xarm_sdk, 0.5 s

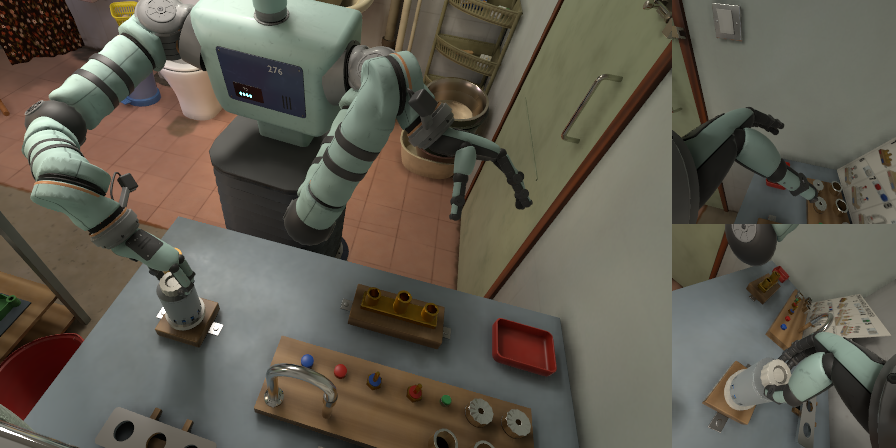R 539 33 142, 0 -1 -100, 6 100 -1, 33, tips 13 17 104, 18 63 105, 3 63 105. L 392 458 354, 65 47 -60, 56 -83 -5, 81, tips 13 10 103, 18 -89 104, 3 -89 105. Base. Camera 788 353 689, -65 -15 -75, -32 94 9
right.set_servo_cartesian([538.9, 33.4, 141.8, -179.7, 0.0, 176.8])
right.set_gripper_position(344)
right.move_thumb(12.7, 17.5, 104.1)
right.move_index(17.8, 62.8, 105.1)
right.move_middle(3.1, 62.7, 104.9)
left.set_servo_cartesian([391.7, 458.4, 354.4, -175.0, -52.9, 29.8])
left.set_gripper_position(850)
left.move_thumb(12.7, 10.3, 103.3)
left.move_index(17.8, -89.0, 104.3)
left.move_middle(3.4, -89.5, 105.3)
base.move(0.0, 0.0, 0.0)

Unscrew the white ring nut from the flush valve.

right.set_servo_cartesian([539.4, 34.5, 143.4, -180.0, 0.3, 231.6])
right.set_gripper_position(188)
right.move_thumb(13.4, 35.3, 99.4)
right.move_index(17.1, 48.2, 101.9)
right.move_middle(3.7, 57.0, 103.5)
left.set_servo_cartesian([391.7, 458.6, 354.3, -175.0, -53.0, 29.8])
base.move(0.1, -0.1, 0.0)
